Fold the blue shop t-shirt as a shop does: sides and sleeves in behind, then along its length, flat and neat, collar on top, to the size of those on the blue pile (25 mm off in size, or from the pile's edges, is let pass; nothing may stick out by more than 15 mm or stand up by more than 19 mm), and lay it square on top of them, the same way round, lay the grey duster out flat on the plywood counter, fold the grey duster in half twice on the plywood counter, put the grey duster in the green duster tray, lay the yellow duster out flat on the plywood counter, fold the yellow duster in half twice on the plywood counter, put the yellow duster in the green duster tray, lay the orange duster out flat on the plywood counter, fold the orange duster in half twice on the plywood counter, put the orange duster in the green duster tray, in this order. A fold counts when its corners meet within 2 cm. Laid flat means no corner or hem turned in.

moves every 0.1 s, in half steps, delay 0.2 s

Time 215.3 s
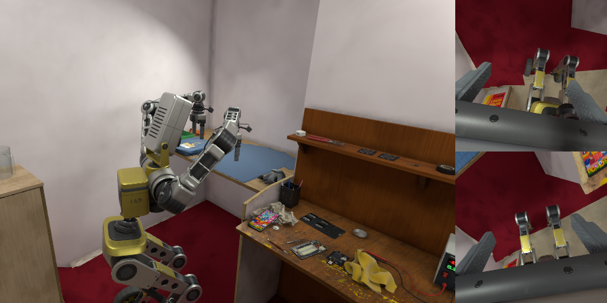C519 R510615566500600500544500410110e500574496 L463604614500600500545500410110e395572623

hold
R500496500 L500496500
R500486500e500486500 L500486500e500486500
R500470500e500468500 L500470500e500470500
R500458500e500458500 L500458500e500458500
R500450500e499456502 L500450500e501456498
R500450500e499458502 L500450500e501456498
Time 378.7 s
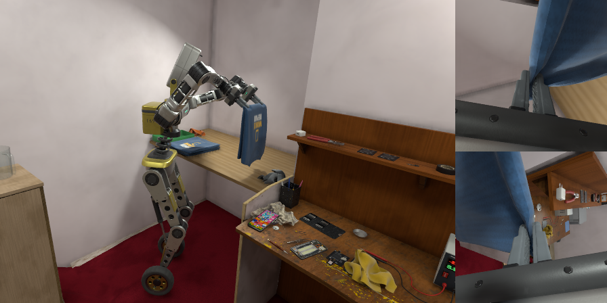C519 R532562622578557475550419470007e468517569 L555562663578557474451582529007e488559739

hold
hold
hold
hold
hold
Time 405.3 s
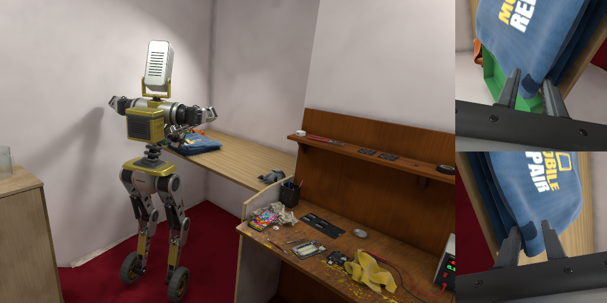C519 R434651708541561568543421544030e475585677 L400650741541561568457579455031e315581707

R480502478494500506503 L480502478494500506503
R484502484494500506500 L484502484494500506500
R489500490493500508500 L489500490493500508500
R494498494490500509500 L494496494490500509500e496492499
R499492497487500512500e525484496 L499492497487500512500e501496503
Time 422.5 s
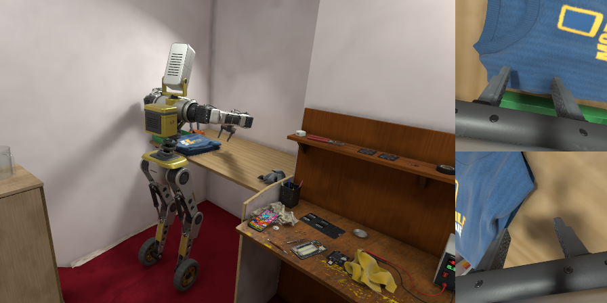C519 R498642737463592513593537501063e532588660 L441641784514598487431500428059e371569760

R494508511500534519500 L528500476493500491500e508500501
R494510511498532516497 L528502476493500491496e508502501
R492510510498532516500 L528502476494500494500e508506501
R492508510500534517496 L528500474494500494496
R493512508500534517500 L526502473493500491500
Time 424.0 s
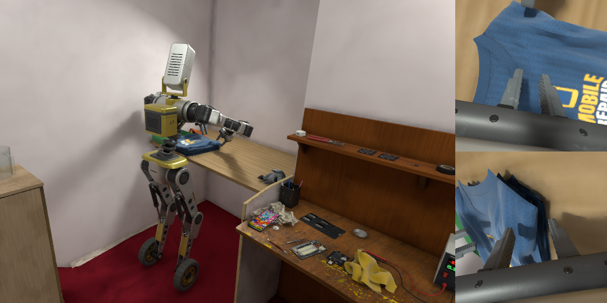C519 R491653746453577543557563448049e532601653 L464642763533589468430500428025e378576761

R497506503
hold
hold
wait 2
R497496501500500500492 L506504496
R496494505500500500484 L514510490
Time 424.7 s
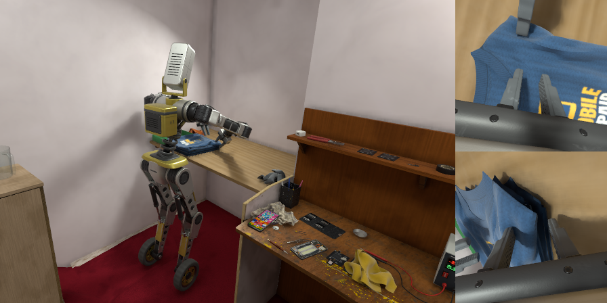C519 R489657748453577544555564447049e530603654 L467642760535587465430500428025e380576761

R494494506 L517512487
R494494504500500500491 L515512486
R494494504 L513512488
R494494504500500500492 L512512489
R496494505 L512512491
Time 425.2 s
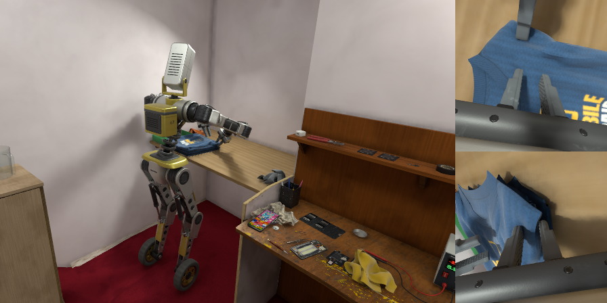C519 R488655749453577544555564447024e530602655 L470644757536587465430500428025e383577761

R494494504500500500493 L510510491
R494494506 L509510493
R494494504500500500495 L507512492
R499496504500500500495 L506512494
R499496504 L506510494
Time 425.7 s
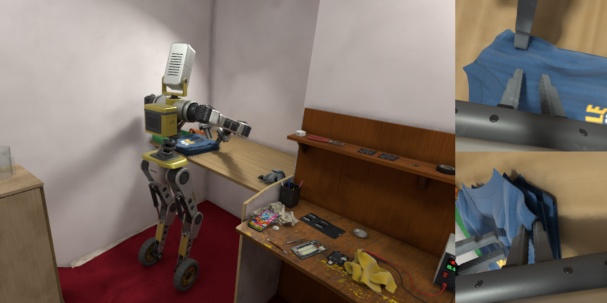C519 R486654751453577544555564447004e529602657 L473648755536587465430500428025e386579760

L506510496
L503510497
R498500499500500500490
hold
hold
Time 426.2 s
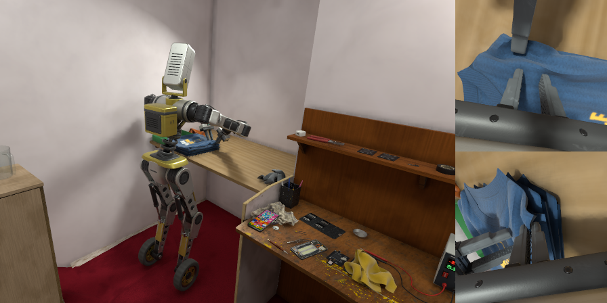C519 R486653751453577544555564447004e529601657 L475650753535587465430500428025e387580760

hold
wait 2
R499496502e503492503 L497502503
R496492505 L494502506
R494490506500498500500 L492502510e496496501
R492492506500496500500 L490502509e496494501
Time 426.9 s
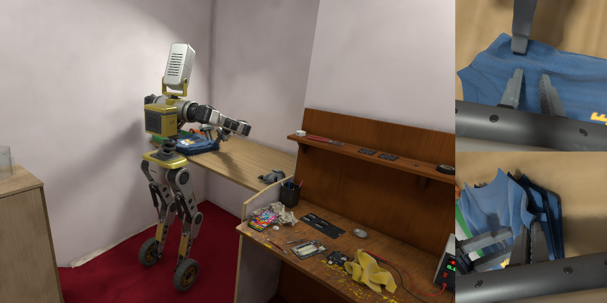C519 R486652751454577544555564447004e529601658 L474651754535587465430500428025e387581760

R491494507500496500500 L490502509
R490498509500496500500 L488502509
R490500511500496500500 L486502510
R488498511502496501500 L484502509
R486498510502496501500 L482502509
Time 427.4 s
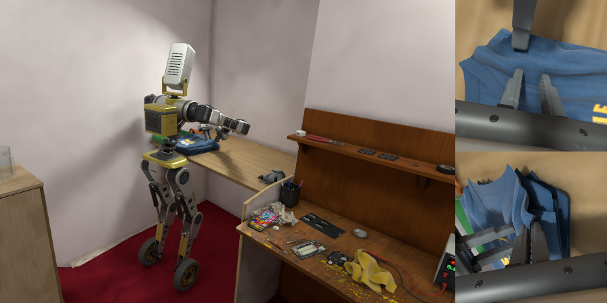C519 R483651753452577542557564448004e528600660 L472651756536587465430500428025e385580760

R483498511500496500500 L480502508
R485500512500494500500 L480502508
R490500509500494500500 L480502508
R492500506500496500500 L483502507
R496500505500496500500 L481500506
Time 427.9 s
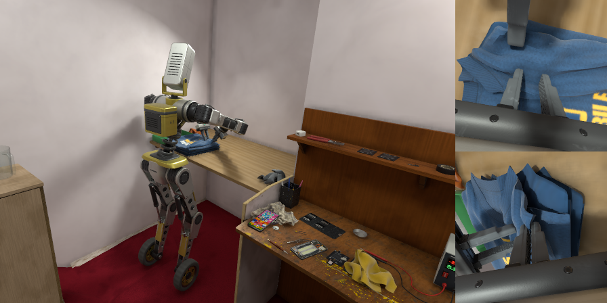C519 R479651756450577541559564451004e525600664 L467652759536587465431500428025e381581761

R497500503 L480500508
L480502508
L479504505
L480502503
L480502503
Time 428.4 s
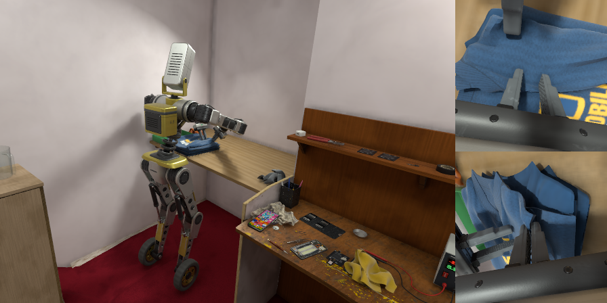C519 R478651757449577539560564453004e523600666 L461652761536587465430500428025e377581760

L477502505500500500500
L477502505e479492499
Re503498499 L477502505
R500498500 L480500503
L479500505
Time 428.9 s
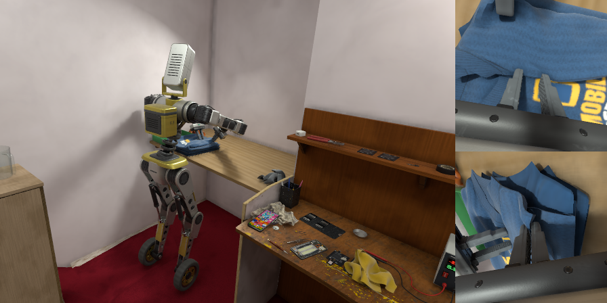C519 R479651757449577539560564453004e524601666 L455653762536587465431500428025e371580760

L479502505
L481500506
L481500506
L479500505
L480498508
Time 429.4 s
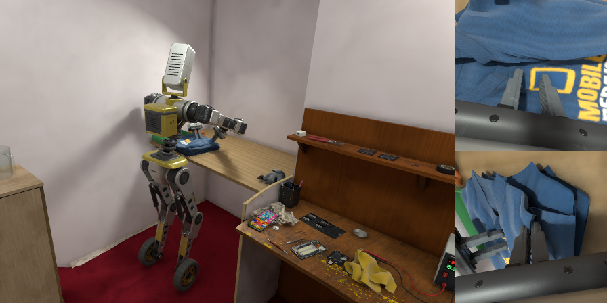C519 R479651757449577539560564453004e524600666 L450653763536587465430500428025e367579760

L480498508
L480498508
L480500508
L482498509
L483498507
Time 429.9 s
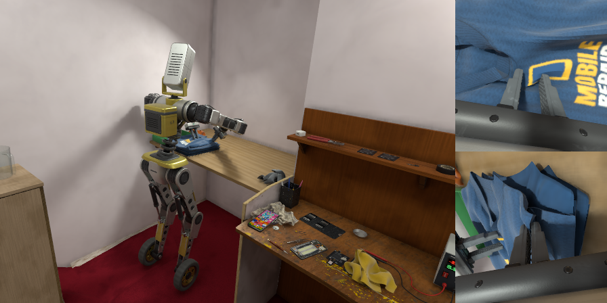C519 R479651757449577539560564453004e524600666 L444652765536587465430500428025e363579759

L488500504
hold
L500500500
hold
hold
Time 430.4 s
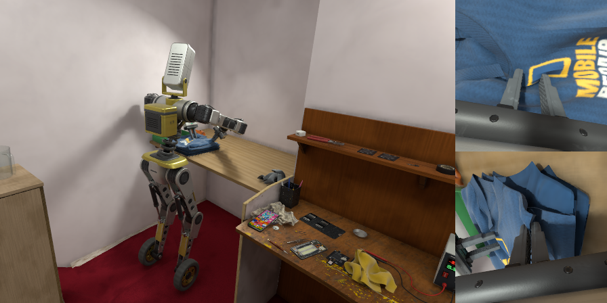C519 R479651757449577539560564453004e524600666 L442652766536587465430500428025e360579758

R497498503500500500510
R494498504500500500516
R494496504
R497492501
R503488497
R509484493
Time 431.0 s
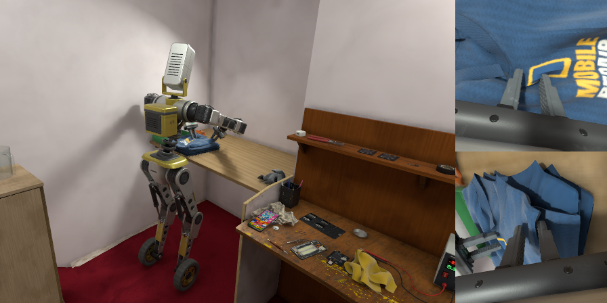C519 R478650758449577539560564453020e523600667 L442652766536587465430500428025e360579758

R515478488
R517474487
R517478489
R511482493501500498494
R506488502496500492500
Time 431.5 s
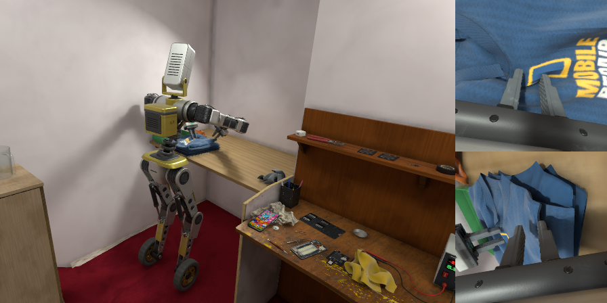C519 R481644755449577540560564453020e526597664 L442652766536587465430500428025e360579758

R498492512491500488490
R490494522488502487500
R488496528488502485494
R487498529488502485500
R486498529488502485500
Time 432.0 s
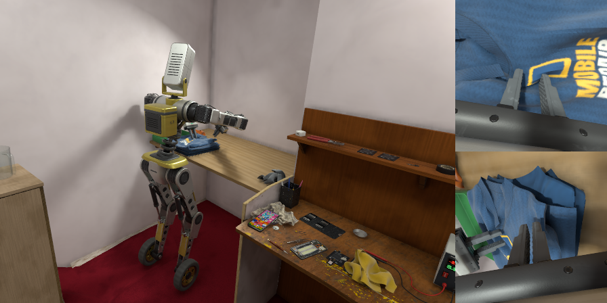C519 R481642758456583535565556448000e525593668 L442652766536587465430500428025e360579758

R484502526490502486500
R486508523490502486500
R486516521491502488500
R486520521491502488500
R488524517489500488500
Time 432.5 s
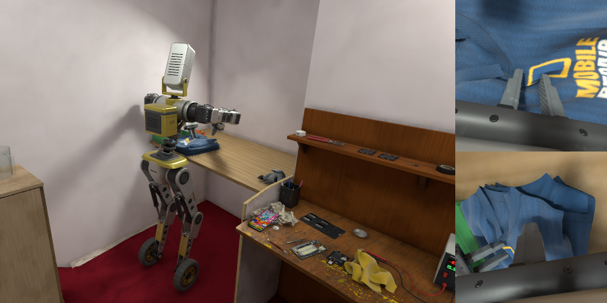C519 R477643765468591526570541442000e514588680 L442652766536587465430500428025e360579758

R492522512491500488500
R495520507496502492500
R497520503
R497522501
R499522502
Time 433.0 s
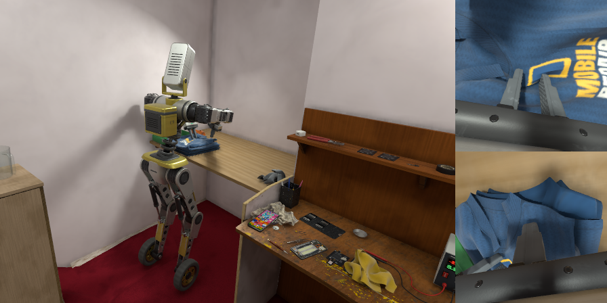C519 R475649769476595520573531439000e502588687 L442652766536587465430500428025e360579758

R499520502
R500518500
R500512500
hold
hold
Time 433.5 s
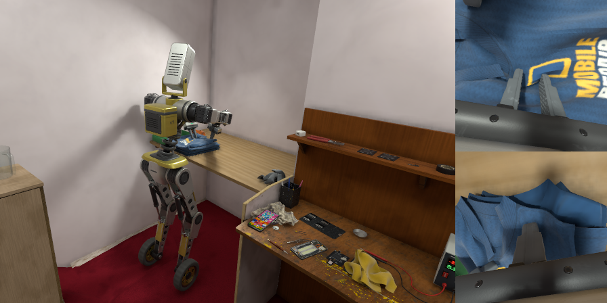C519 R474654769476595520573531439000e500591688 L442652766536587465430500428025e360579758

R500500500
hold
R500502500
R501504498 L500502500
R503504499 L502502501
R505502498500502500500
R506500496500504500500 L503500499
R508500494500504500500 L505500498
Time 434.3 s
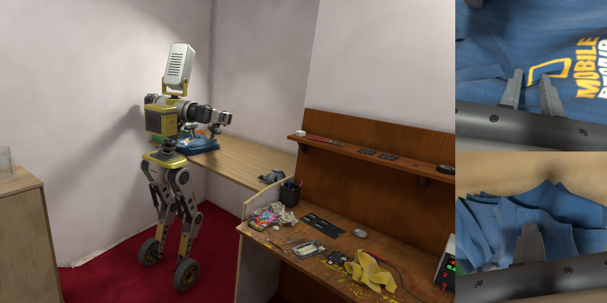C519 R475655769476595520573531439000e500591688 L442652766536587465430500428025e360579758

R510500495500504500500 L508502496
R512500496500504500500 L510502497
R513500494500504500500e514494496 L510500497
R515500493500504500500 L512500496
R518500491500504500500 L515500495
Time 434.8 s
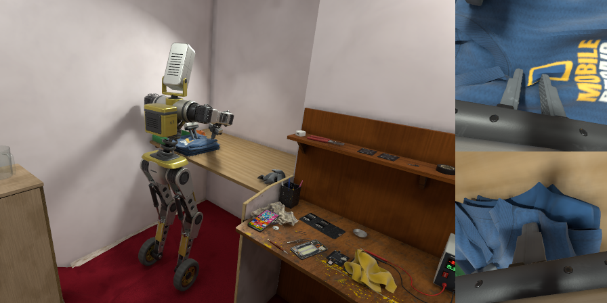C519 R477655768477595521570531436000e503591686 L443652766536587465430500428025e361580758

R520502490500504500500 L515500493
R520502490500504500500 L517500493
R521500488500504500500 L519500494
R523500489498504499500 L520500492
R527500488498504499500 L522500491
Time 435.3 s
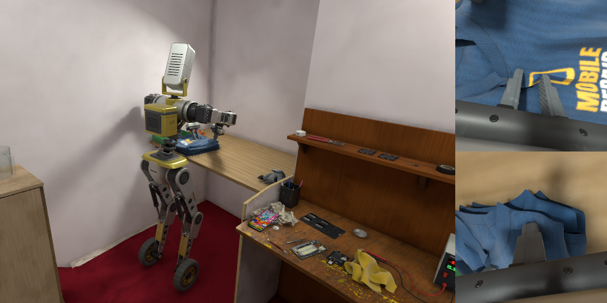C519 R482655765478595522568531434000e508591683 L447652764536587465430500428025e364580759

R518500491 L515500493
R508500496
hold
hold
hold
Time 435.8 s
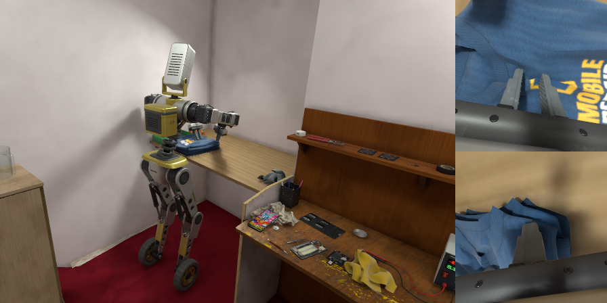C519 R487655763479595522566531432000e512591681 L451652763536587465430500428025e367580760

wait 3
R498484499 L499482502
R496470499 L495466502
R494470498 L494466500
R491480501 L495476496
R485488505 L497488484e490484499
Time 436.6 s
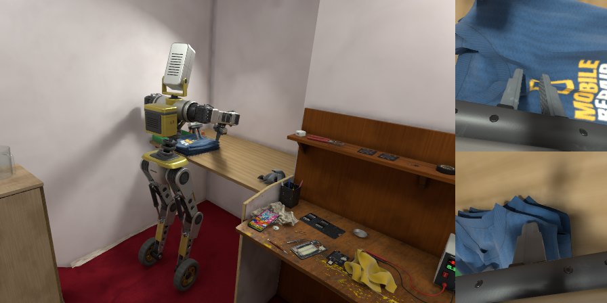C519 R486652763479595522566530432000e513589681 L451649763536587465430500428025e366579760

R476496507e488492509 L498496470
R472500507 L499498455
R476502508 L502500448
R483508507 L502502452
R490514505 L503502461
